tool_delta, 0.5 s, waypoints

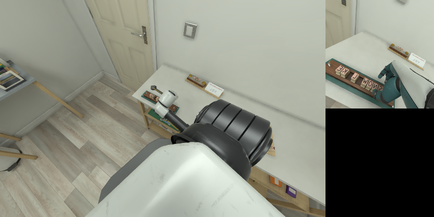R 30 634 459, -21 97 14, 54 0 84, 20, tips 15 22 124, 15 71 126, 6 42 68, -10 40 60, -22 40 55. Base. Head -43 58. Camera 708, 0 85 52, 100 0 0

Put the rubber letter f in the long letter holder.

R506500477500500500499t500501500i500500500m500501506r500500505l500500505 B500500501
